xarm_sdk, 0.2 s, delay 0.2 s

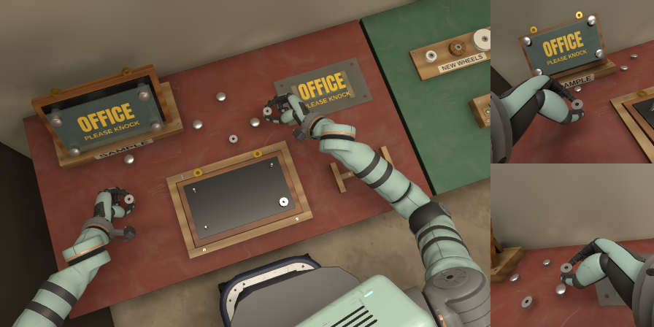R 578 -94 87, 27 74 -62, 94 -34 1, 9, tips 13 24 104, 13 52 105, 6 38 54. L 473 291 93, 9 -49 -87, -98 -18 0, 7, tips 13 -25 104, 13 -53 105, 6 -37 55. Base. Camera 235 101 1163, 21 -9 -97, -32 -95 2
right.set_servo_cartesian([578.0, -93.7, 87.4, 179.5, -51.8, 70.4])
right.set_gripper_position(91)
right.move_thumb(12.6, 23.9, 104.1)
right.move_index(12.8, 52.5, 105.2)
right.move_middle(5.6, 37.7, 54.0)
left.set_servo_cartesian([473.4, 291.4, 93.4, -179.7, -29.7, -79.7])
left.set_gripper_position(77)
left.move_thumb(12.7, -25.1, 104.0)
left.move_index(13.0, -53.3, 105.2)
left.move_middle(5.6, -36.6, 54.6)
base.move(0.0, 0.0, 0.0)

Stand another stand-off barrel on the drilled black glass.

right.set_servo_cartesian([504.6, -76.5, 92.8, 180.0, -52.0, 82.0])
right.set_gripper_position(0)
right.move_thumb(13.0, 31.8, 102.6)
right.move_index(13.8, 45.5, 103.3)
right.move_middle(5.6, 37.2, 54.6)
left.set_servo_cartesian([411.8, 210.4, 95.6, -180.1, -29.9, -96.2])
left.set_gripper_position(0)
left.move_thumb(12.9, -31.5, 102.2)
left.move_index(13.2, -48.0, 103.2)
left.move_middle(5.5, -36.6, 55.2)
